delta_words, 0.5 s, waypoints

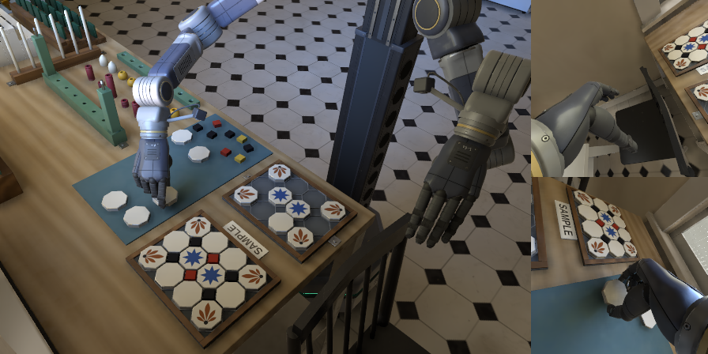R -209 709 669, 0 100 0, 2 0 -100, 33, tips 15 13 124, 15 79 125, 6 43 69, -10 40 61, -21 40 55. L 291 510 459, 0 100 0, 56 0 83, 96, tips 15 12 123, 21 -106 124, 4 -106 125, -13 -107 122, -28 -104 102. Base. Camera 741, 3 69 72, 100 -4 0

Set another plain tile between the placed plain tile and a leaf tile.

R right 108 up 26 near 10 tipaway 0 close 15t501513499i501488499m500500495r500501496l500501497 L right 0 B500500500
